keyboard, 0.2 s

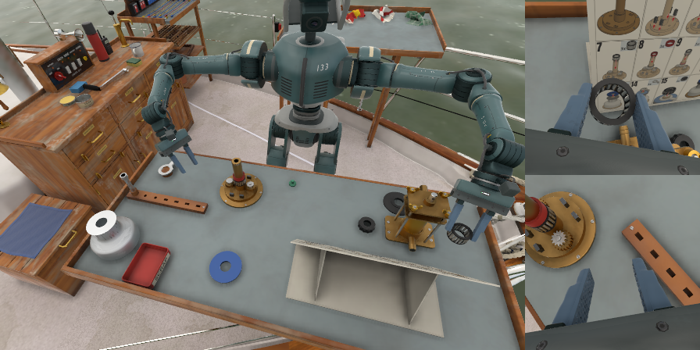R -301 685 666, 39 85 -35, -67 0 -74, 44. L 469 626 345, -36 75 -55, -83 0 55, 45. Base. Camera 1724, -4 75 66, 100 5 0

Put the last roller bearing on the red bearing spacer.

R> a26 r3 s1 i1 e8 j1 L> a43 r8 w16 e1 x7
